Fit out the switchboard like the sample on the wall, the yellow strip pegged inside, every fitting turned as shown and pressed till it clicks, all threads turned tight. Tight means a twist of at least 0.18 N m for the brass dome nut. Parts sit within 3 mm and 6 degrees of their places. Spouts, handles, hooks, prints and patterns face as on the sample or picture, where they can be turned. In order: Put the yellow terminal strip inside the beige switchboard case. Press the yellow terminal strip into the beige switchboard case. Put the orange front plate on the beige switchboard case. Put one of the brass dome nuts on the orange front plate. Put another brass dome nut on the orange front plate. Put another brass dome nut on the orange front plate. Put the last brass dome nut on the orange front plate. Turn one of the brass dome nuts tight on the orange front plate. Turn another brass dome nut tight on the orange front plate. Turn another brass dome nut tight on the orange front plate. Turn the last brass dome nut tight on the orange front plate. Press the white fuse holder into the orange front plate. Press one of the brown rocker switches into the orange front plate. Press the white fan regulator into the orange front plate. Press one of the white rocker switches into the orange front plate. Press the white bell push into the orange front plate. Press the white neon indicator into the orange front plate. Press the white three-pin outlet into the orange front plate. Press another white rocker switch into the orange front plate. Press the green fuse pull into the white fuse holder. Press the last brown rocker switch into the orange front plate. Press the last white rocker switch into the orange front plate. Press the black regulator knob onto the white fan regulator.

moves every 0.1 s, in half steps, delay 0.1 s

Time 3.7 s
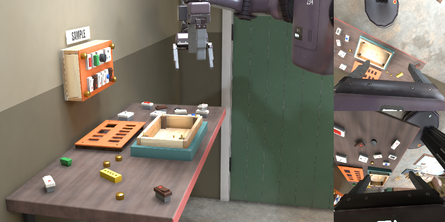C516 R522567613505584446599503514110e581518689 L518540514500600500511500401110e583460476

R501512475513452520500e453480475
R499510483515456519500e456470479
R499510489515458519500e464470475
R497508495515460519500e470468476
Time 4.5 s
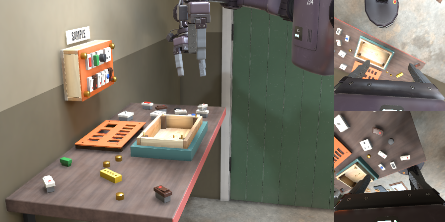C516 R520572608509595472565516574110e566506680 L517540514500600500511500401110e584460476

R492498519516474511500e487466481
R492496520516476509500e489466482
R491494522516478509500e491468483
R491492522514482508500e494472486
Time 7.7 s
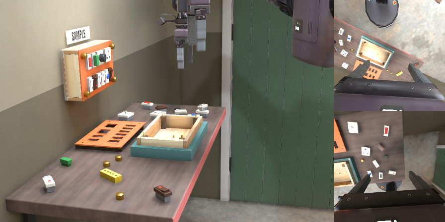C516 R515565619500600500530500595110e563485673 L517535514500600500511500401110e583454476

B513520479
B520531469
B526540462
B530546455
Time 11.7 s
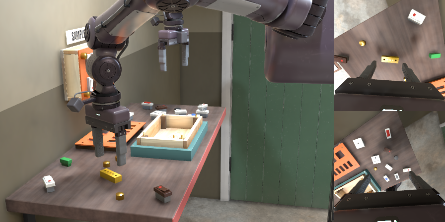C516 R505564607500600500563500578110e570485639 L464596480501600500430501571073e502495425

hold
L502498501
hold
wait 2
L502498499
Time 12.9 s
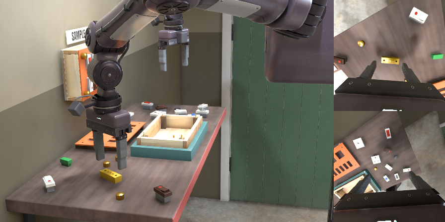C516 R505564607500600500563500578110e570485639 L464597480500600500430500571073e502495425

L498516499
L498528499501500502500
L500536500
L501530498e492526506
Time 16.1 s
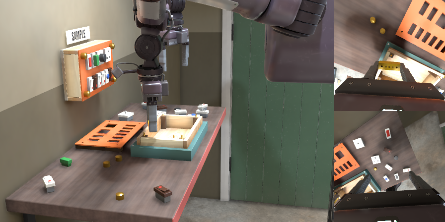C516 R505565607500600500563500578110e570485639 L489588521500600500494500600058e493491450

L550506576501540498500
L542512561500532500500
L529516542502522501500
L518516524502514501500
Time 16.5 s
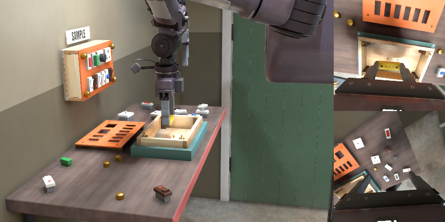C516 R505565607500600500563500578110e570485639 L500590537501600500522500597058e492490468

L508510509
hold
hold
hold
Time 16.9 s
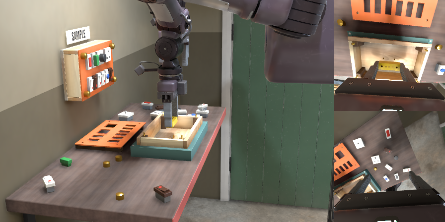C516 R505564607500600500563500578110e570485639 L501592540500600500526500597058e492492472

hold
hold
L501498496
hold
L501498496
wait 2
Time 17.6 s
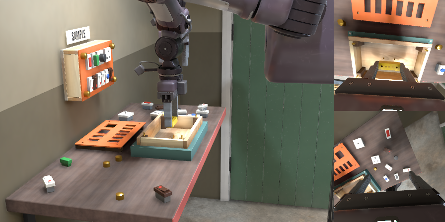C516 R505565607500600500563500578110e570485639 L501592539500600500526500597058e492492472

L501504496
L501512496
L501520498
L501524498
L501526498
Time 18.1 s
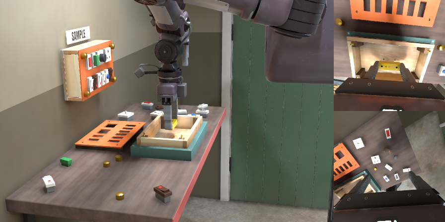C516 R505564607500600500563500578110e570485639 L501595539501600500526500597058e492493473

L501526496
L503522497
L502516499
L501512498
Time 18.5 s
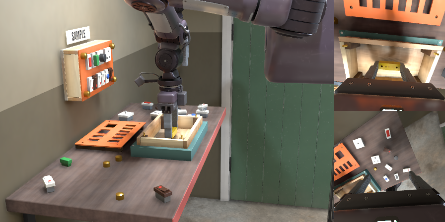C516 R505565607500600500563500578110e570485639 L501600539500600500526500597058e491497474

L501510496
L501508498
L501506498
hold
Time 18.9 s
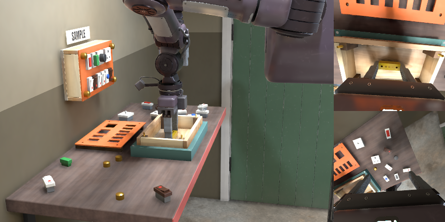C516 R505565607500600500563500578110e570485639 L501603539501600500526499597058e491498474

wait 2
L501500498
L501504498
L501508496
L501514496
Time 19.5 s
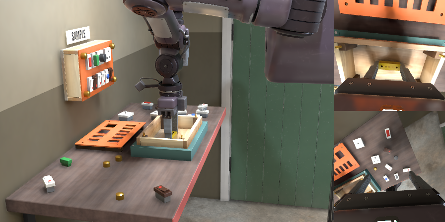C516 R505564607500600500563500578110e570485639 L501604539500600500526500597058e491499475

L501520496
L501524496
L501528496
L501530496
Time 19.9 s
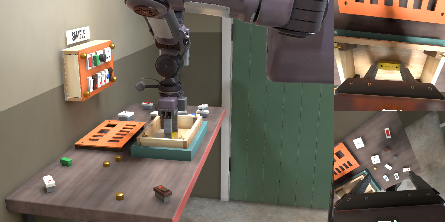C516 R506564607500600500563500578110e570485639 L501604539500600500526500597058e491499475

hold
hold
L501516496e499502502
L501504496500500500510
L501500496500500500509
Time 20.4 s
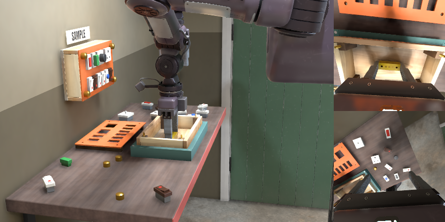C516 R505565607500600500563500578110e570485639 L501604539500600500526500597058e491499475

hold
hold
L502498499
L498486499501500502500
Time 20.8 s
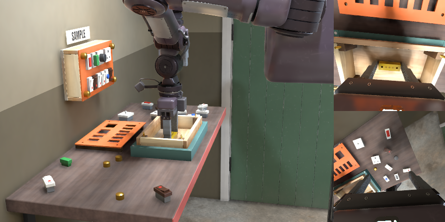C516 R505565607500600500563500578110e570485639 L500604539500600500526500597067e491498475

L491472502502500507460
L478454504504500516460
L462438509508500523490
L433438515509500532490
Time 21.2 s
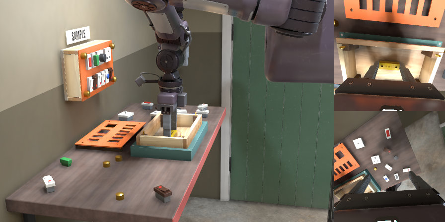C516 R505564607500600500563500578110e570485639 L500599539496600501526500596058e492495474

L420454518510500536490
L421486518508500536500
L418502521509500534500e503498518
L396518525511498539500e501510519
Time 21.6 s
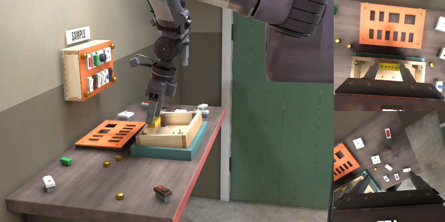C516 R505564607500600500563500578110e570485639 L487591543475597506527500596058e493489474

L397544523511498534500e497528524
L433546515506500521500
L469524507505500512500
L496504499
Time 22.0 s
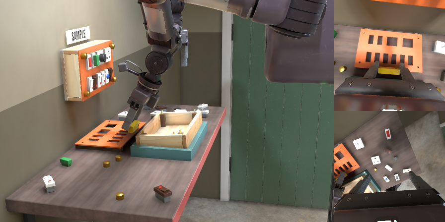C516 R504565608501600500563500578110e569485639 L467597548455588512526500597058e493493478

hold
L503498497499500502500
hold
hold
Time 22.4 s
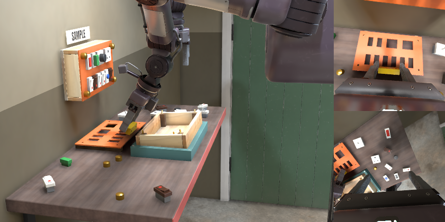C516 R506564607500600500563500578110e570485640 L467597548452586513526500597058e493494479

hold
hold
L506496495
hold
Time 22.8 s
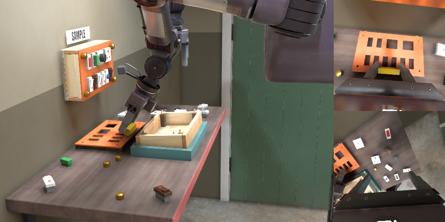C516 R505565607501600500563500578110e570485639 L466598548452587513526500597058e493494479

L502498499
hold
hold
hold
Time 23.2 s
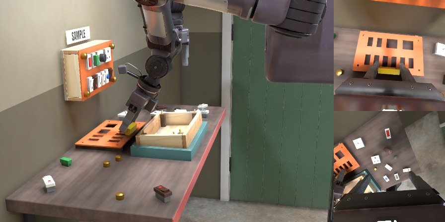C516 R505564607500600500563500578110e570485639 L467597548452587513526500597058e493494479

L501502498
L499506498
L494512498
L489518501
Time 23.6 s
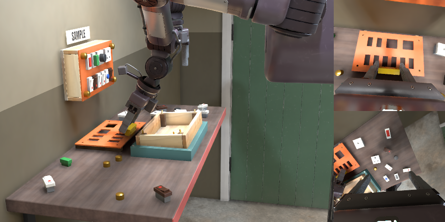C516 R505564607500600500563500578110e570485639 L467598548452587513526500597058e493494479

L487526500
L485534500
L487534500
L485538500
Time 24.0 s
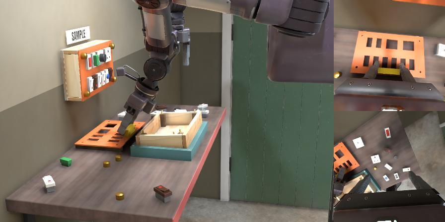C516 R506564607500600500563500578110e570485639 L465599549451586513526500597058e492496480

hold
hold
hold
hold
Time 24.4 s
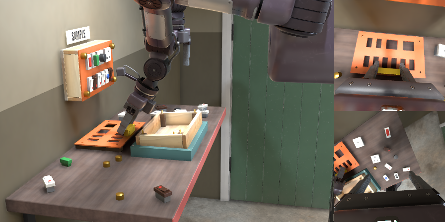C516 R506564607500600500563500578110e569485639 L465599549451586513526500597058e493496480

hold
L492530500
L494522498
L499512498
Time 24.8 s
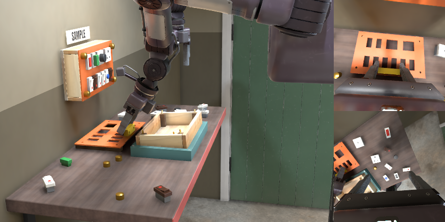C516 R506564607500600500563500578110e569485639 L465599549451586513526500597058e492496480

L503500497
L511486493
L523470486502496501500
L539446474502490501500e505466489
